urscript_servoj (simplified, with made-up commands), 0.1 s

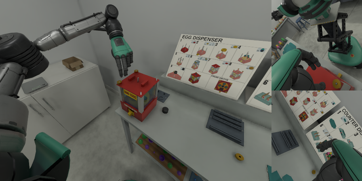R joints 160 95 -131 104 94 -76 -4, 458 -440 1087, -1 1 -100, 96 26 -1, 96, tips 15 -12 123, 24 106 124, 6 106 126, -10 41 66, -22 39 60. L joints 115 53 -97 76 135 -110 -100, 461 274 1089, 0 0 -100, 68 73 0, 39, tips 15 -20 124, 24 -74 125, 6 -74 125, -10 -40 66, -21 -39 60. Torso joints 247. Base. Head 25 34. Camera 132 37 1309, 68 35 -65, 42 -91 -5
right: servoj([2.7926, 1.6521, -2.2812, 1.8146, 1.6463, -1.3287, -0.0626])
right: rq_move(0)
right: set_thumb([0.015, -0.012, 0.123])
right: set_index([0.024, 0.106, 0.124])
right: set_middle([0.006, 0.106, 0.126])
right: set_ring([-0.010, 0.041, 0.066])
right: set_little([-0.022, 0.039, 0.060])
left: servoj([2.0003, 0.9287, -1.6863, 1.3214, 2.3626, -1.9192, -1.7514])
left: rq_move(151)
left: set_thumb([0.015, -0.020, 0.124])
left: set_index([0.024, -0.074, 0.125])
left: set_middle([0.006, -0.074, 0.125])
left: set_ring([-0.010, -0.040, 0.066])
left: set_little([-0.021, -0.039, 0.060])
set_torso([0.247])
set_base([0.000, 0.000, 0.0000])
set_head([0.4332, 0.5986])

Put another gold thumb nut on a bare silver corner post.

right: servoj([2.7916, 1.6532, -2.2820, 1.8154, 1.6453, -1.3272, -0.0626])
right: rq_move(1)
right: set_ring([-0.010, 0.041, 0.065])
right: set_little([-0.021, 0.039, 0.060])
left: servoj([1.9878, 0.9247, -1.6853, 1.4495, 2.3864, -1.7430, -1.5643])
set_base([0.000, 0.000, 0.0001])
set_head([0.4313, 0.5992])
